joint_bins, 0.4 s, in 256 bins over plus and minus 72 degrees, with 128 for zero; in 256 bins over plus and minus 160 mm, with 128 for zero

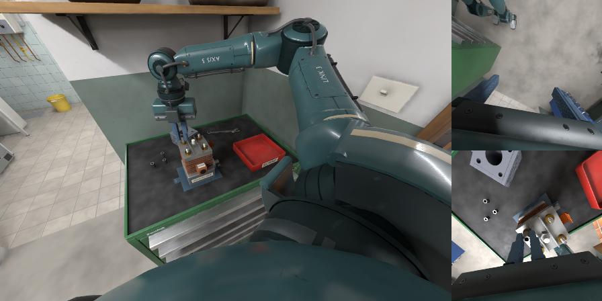R joints 121 48 -118 100 -71 83 88, 466 -245 170, 0 0 -100, -67 -74 0, 13. L joints 1 116 14 107 119 -96 21, 352 415 275, 0 0 -100, 0 100 0, 110. Torso joints 489. Base. Head -46 42. Camera 88 -60 463, 52 -53 -67, -72 -70 0

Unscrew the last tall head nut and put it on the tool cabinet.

123 130 136 128 124 132 40 0 128 128 128 128 128 128 128 255 128 128 128 128 128 128
